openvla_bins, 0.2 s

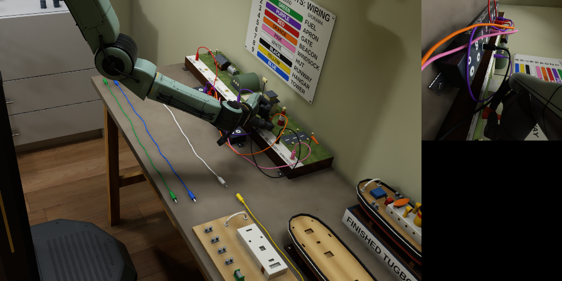R 200 -61 1521, 79 35 50, -14 -70 70, 0, tips 21 44 128, 25 67 131, 8 54 75, -14 52 67. Base. Camera 916, 10 -79 -60

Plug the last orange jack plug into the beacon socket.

127 130 127 128 128 128 1 128 128 128 128 128 128 128 128 128 128 128 128 128 128 128
